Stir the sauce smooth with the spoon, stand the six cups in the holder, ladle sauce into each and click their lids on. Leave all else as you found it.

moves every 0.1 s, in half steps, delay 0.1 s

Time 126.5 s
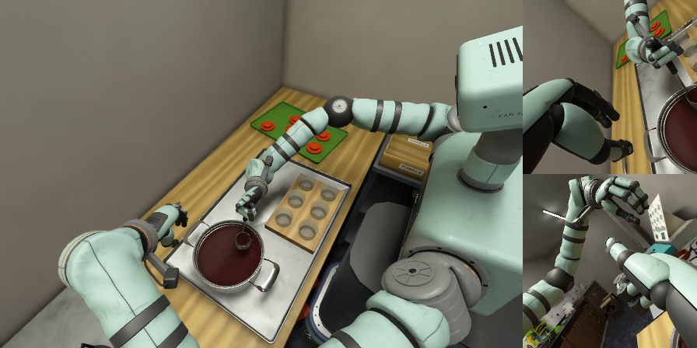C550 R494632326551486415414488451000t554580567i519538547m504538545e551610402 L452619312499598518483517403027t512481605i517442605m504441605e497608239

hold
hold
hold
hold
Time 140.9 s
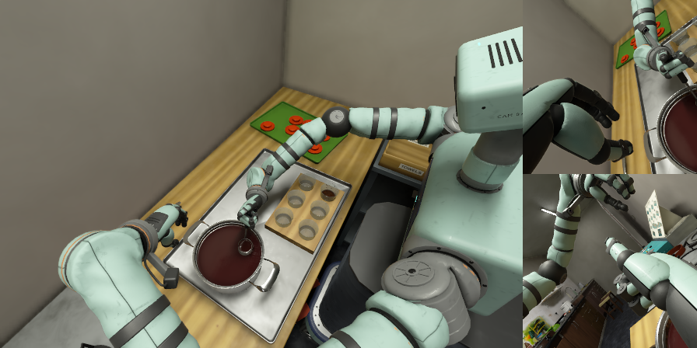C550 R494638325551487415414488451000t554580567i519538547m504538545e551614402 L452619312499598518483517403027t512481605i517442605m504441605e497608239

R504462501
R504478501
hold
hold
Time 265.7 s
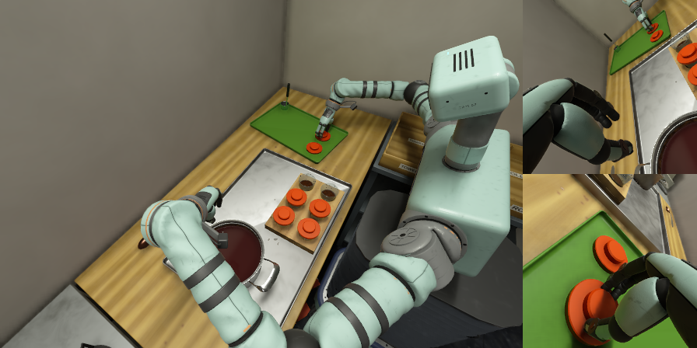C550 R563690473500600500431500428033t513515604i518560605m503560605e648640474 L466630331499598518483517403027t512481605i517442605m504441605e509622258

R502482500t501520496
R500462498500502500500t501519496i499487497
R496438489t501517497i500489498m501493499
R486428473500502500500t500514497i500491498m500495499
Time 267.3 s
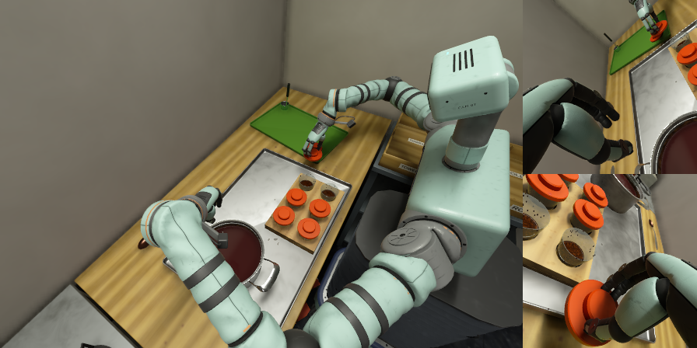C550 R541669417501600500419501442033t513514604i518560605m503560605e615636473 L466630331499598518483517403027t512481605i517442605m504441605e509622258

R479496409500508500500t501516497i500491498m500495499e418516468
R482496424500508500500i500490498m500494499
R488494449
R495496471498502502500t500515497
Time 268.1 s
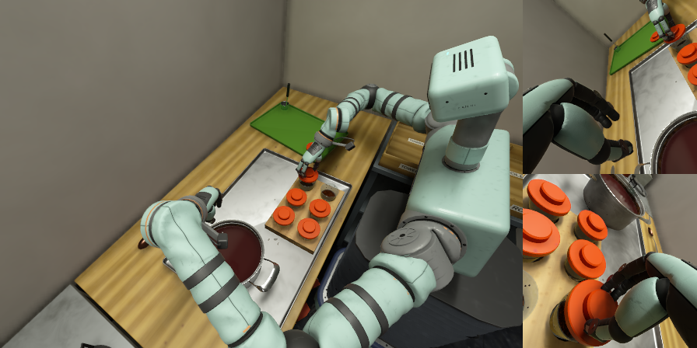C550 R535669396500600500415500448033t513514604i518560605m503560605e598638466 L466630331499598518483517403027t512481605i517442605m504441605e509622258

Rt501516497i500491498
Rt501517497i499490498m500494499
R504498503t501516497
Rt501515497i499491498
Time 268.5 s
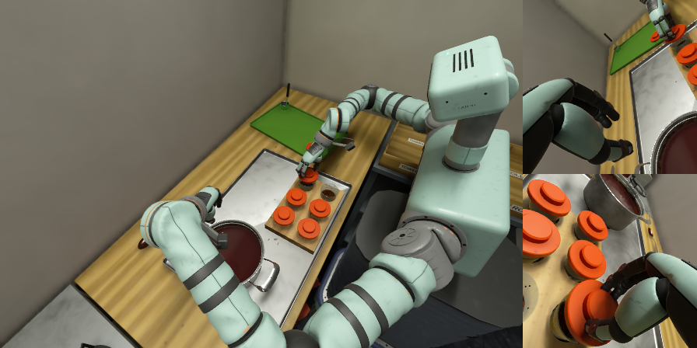C550 R535669396500600500415500447033t512514604i518560605m503560605e599639466 L466630331499598518483517403027t512481605i517442605m504441605e509622258

R504496503t501514498i499492498m500495498
Rt501513498
Rt501512498i500493498
R502498500i500493499
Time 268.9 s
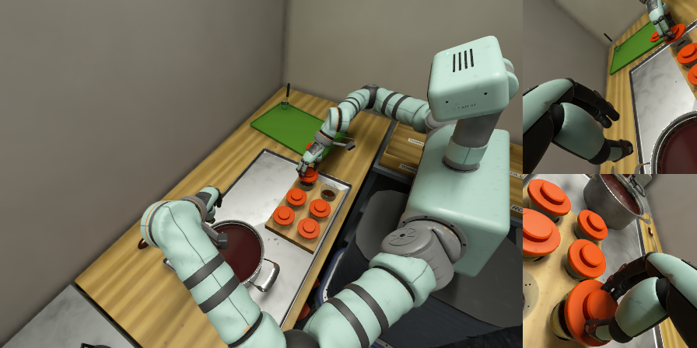C550 R535669396500600500415500447033t513514604i517560605m503560605e599638466 L466630331499598518483517403027t512481605i517442605m504441605e509622258

R502506498t500515498i500492499
R503518496t500516497i499491498
R502522498t500515498
R502524498t500513498i500492498
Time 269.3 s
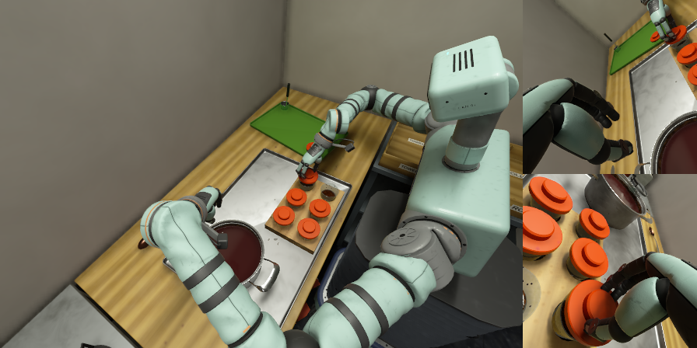C550 R535672396500600500415500447033t512514604i518560605m503560605e599641466 L466630331499598518483517403027t512481605i517442605m504441605e509622258

R502524498t501512498m501495499
R502522500i500493499
R502520500t501512498
R502524500
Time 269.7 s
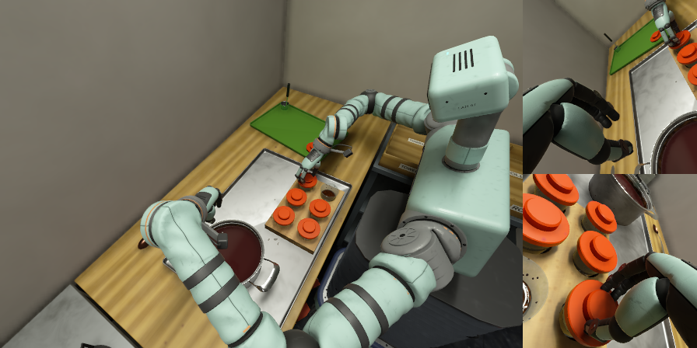C550 R534676395500600499415500447033t512513604i518560605m503559605e600644465 L466630331499598518483517403027t512481605i517442605m504441605e509622258

R502524502t501515498i499491498m500495499
Rt502517497i499491498m500495499
R504516503t502519497i499490498m500494499
R504508503i499489498
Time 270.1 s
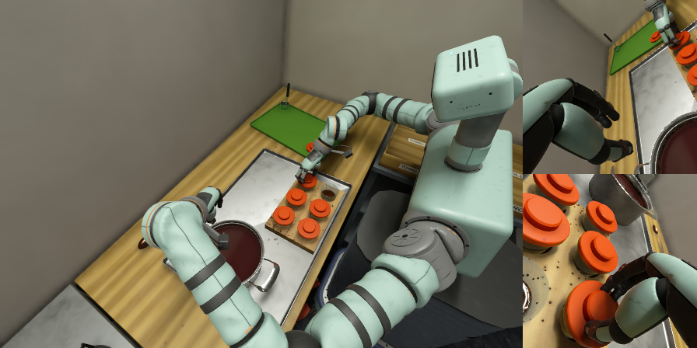C550 R534676395500600499415500447033t512513604i518559605m503559605e600644465 L467630331499598518483517403027t512481605i517442605m504441605e509622258

R504492503
R504474503t502518497i500490498
R504466501t501514498i500491498m501495499
R504470499t501511498i500493498m501496498
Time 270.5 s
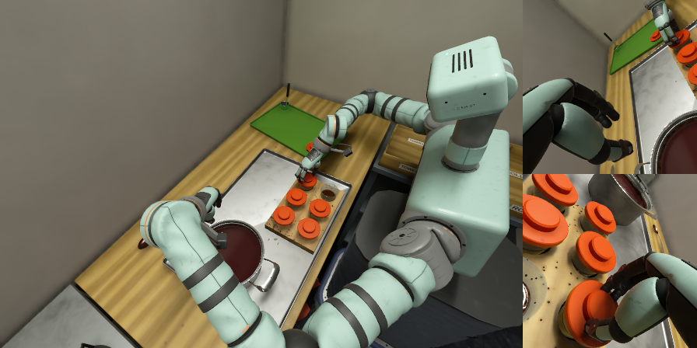C550 R534673396500600499415500447033t512514604i518559606m503559606e599641466 L466630331499598518483517403027t512481605i517442605m504441605e509622258

R504482499t500508499i499495499m501497499
R502492500t500507499i499496499m500497499
Rt500508499i499495499
Rt501510499i500494499m500496499
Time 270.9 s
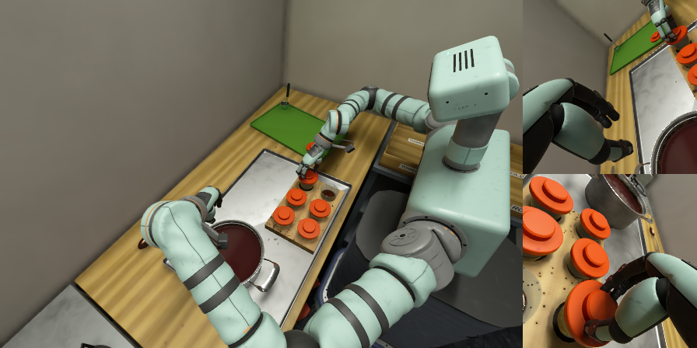C550 R534671396500600500415500447034t512513604i518560605m503559605e599639466 L466630331499598518483517403027t512481605i517442605m504441605e509622258

Rt501511499i500493499
Ri500493498
R504504499
R504516499t500510499
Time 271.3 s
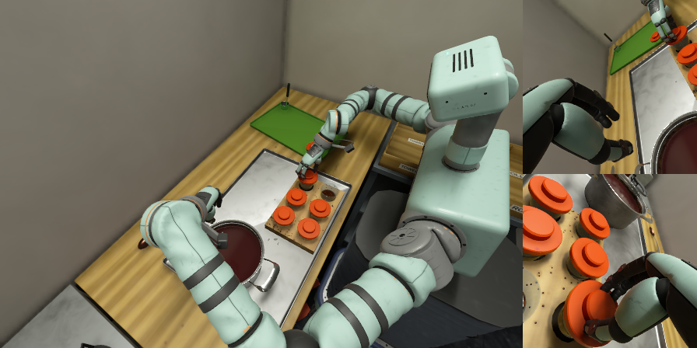C550 R534671395500600500415500447034t512513605i518559605m503559605e599640466 L466630331499598518483517403027t512481605i517442605m504441605e509622258

R504522499t500511499
R502522500t500510499i499494499
R502512500t500504500i500498500m500498500
R502500500t501500500i500501500m500501500
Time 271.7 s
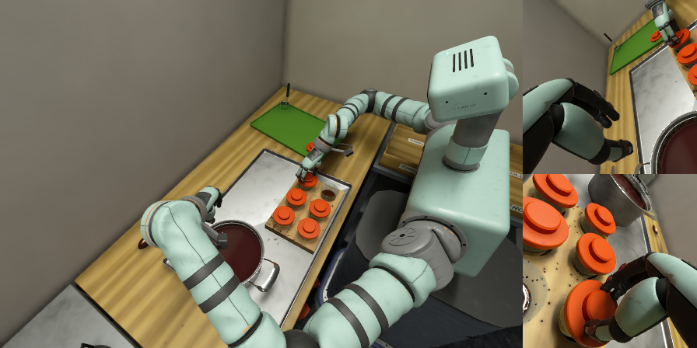C550 R535676395500600499415500447034t512513605i518559605m503559605e599643465 L466630331499598518483517403027t512481605i517442605m504441605e509622258

R504494501t500499500i500501500m500501500
Rt500498500i500502500m500502500
Rt500498500i500502500m500503500
Rt500496500i500505500m500505500
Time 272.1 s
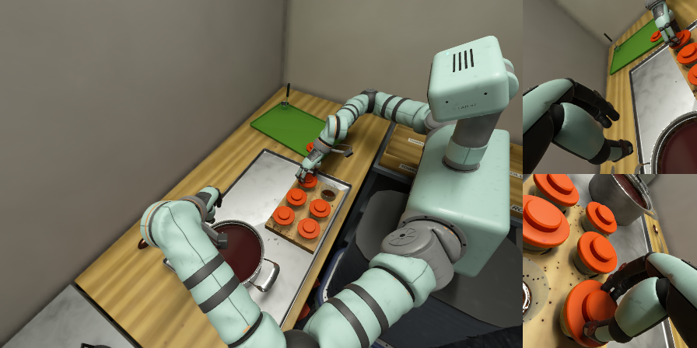C550 R535676395500600500415500447038t512511605i518561605m503561606e599643465 L466630331499598518483517403027t512481605i517442605m504441605e509622258

Rt500492500i500511500m500512500
Rt500494500i500510500
Rt500497500
hold
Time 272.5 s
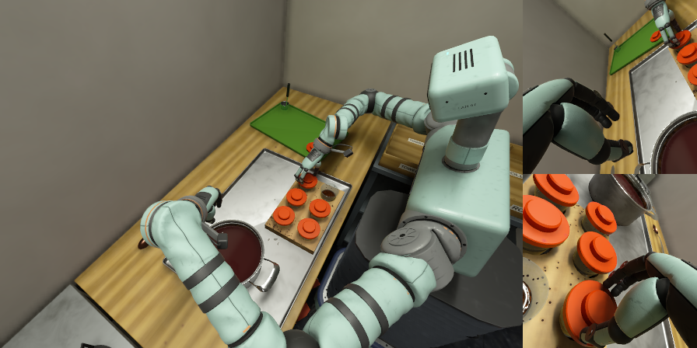C550 R535676395500600500415500447055t512504605i518572605m503572606e599643465 L466630331499598518483517403027t512481605i517442605m504441605e509622258

R502494500t500501500i499501500
R502484500
R504472511
R512466535
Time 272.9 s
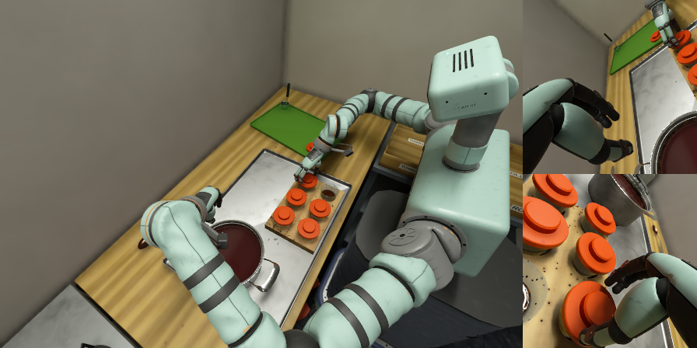C550 R535674396500600500415500447056t512505605i518573605m503573606e600641466 L466630331499598518483517403027t512481605i517442605m504441605e509622258

R520470560e546482526
R527482582e570488532
R529494592e580490530
R531500596e583490524
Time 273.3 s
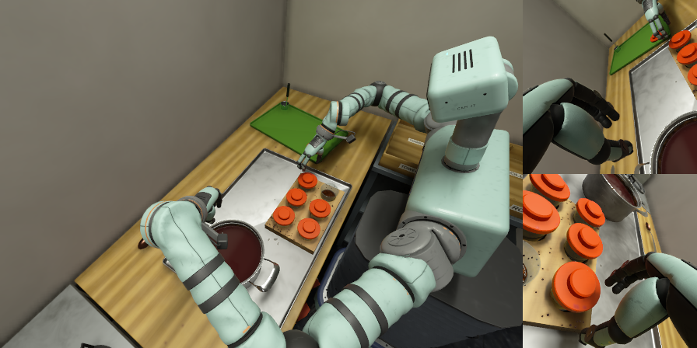C550 R539669410500600499415500447056t512505605i517573605m503573606e614637473 L466630331499598518483517403027t512481605i517442605m504441605e509622258

R530502598502498500500
R529502596
R529502596
R529510596500504498500
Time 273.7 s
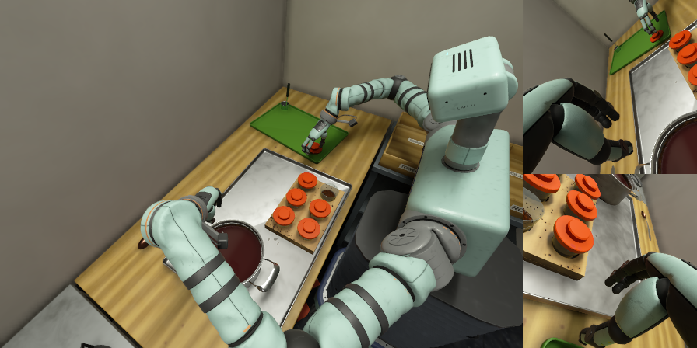C550 R545670432500600500415500447056t512505605i517573605m503573606e632633476 L466630331499598518483517403027t512481605i517442605m504441605e509622258

R526522589500506498500
R522536577502510500500
R516542560502510500500
R510536534502506500500
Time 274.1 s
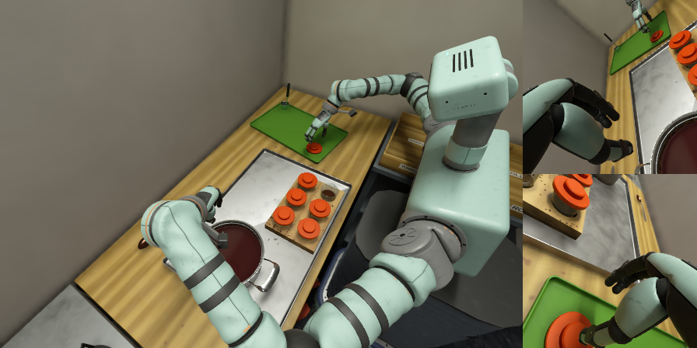C550 R550676450500600500413500451056t512505605i517573605m503573606e642633476 L466630331499598518483517403027t512481605i517442605m504441605e509622258

R504524511502504500500
R502510500
hold
hold
